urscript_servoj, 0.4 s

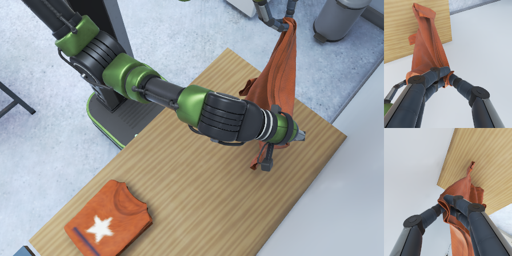R joints -7 35 80 36 -59 160, 758 -28 431, 23 42 -88, -81 -42 -41, 0, tips 0 -8 145, 12 1 147, -12 3 146. L joints -27 24 120 -69 -101 -113, 598 139 551, 57 21 -80, 21 90 38, 0, tips 0 4 145, 12 -4 147, -12 -7 148. Torso joints 816. Base. Camera 749 -345 1102, -23 26 -94, 74 67 1
servoj([-0.1227, 0.6028, 1.4016, 0.6278, -1.0230, 2.7861]) # right
rq_move(255) # right
set_thumb([0.000, -0.008, 0.145]) # right
set_index([0.012, 0.001, 0.147]) # right
set_middle([-0.012, 0.003, 0.146]) # right
servoj([-0.4740, 0.4131, 2.0958, -1.2022, -1.7655, -1.9799]) # left
rq_move(255) # left
set_thumb([0.000, 0.004, 0.145]) # left
set_index([0.012, -0.004, 0.147]) # left
set_middle([-0.012, -0.007, 0.148]) # left
set_torso([0.816])
set_base([0.000, 0.000, 0.0000])

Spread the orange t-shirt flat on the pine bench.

servoj([-0.1461, 0.6982, 1.4667, 0.4803, -1.2293, 2.7268]) # right
set_thumb([0.000, 0.025, 0.123]) # right
set_index([0.012, -0.026, 0.130]) # right
set_middle([-0.012, -0.023, 0.131]) # right
servoj([-0.4652, 0.3255, 2.2210, -1.0895, -1.6926, -2.0130]) # left
set_thumb([0.000, -0.029, 0.122]) # left
set_index([0.012, 0.022, 0.131]) # left
set_middle([-0.012, 0.022, 0.131]) # left
set_base([0.000, 0.000, -0.0001])
